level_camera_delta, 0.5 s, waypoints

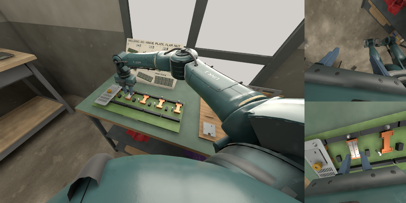R -149 417 485, 0 100 1, 94 0 -34, 29. L -419 269 32, 0 100 0, 100 0 9, 94. Base. Head -25 46. Camera 479, 0 72 70, 100 0 0

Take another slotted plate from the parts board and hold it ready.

R605464493500500500498 L500500500 B500500500
